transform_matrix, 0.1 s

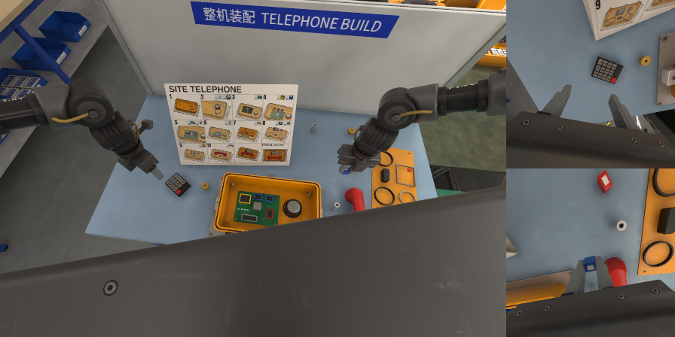R 384 -383 883, 1 1 -100, -30 -96 -1, 20. L 470 259 932, 0 0 -100, -70 -72 0, 70. Base. Camera 111 -12 1558, 44 -7 -89, -17 -99 0
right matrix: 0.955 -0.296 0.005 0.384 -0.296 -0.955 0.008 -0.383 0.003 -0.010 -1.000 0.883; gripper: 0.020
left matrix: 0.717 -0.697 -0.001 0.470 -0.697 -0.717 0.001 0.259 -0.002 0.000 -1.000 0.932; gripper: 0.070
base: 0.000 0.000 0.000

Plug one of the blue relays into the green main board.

right matrix: 0.956 -0.294 -0.001 0.379 -0.294 -0.956 0.006 -0.322 -0.002 -0.005 -1.000 0.916; gripper: 0.010
left matrix: 0.717 -0.697 -0.001 0.471 -0.697 -0.717 0.000 0.260 -0.001 0.001 -1.000 0.931
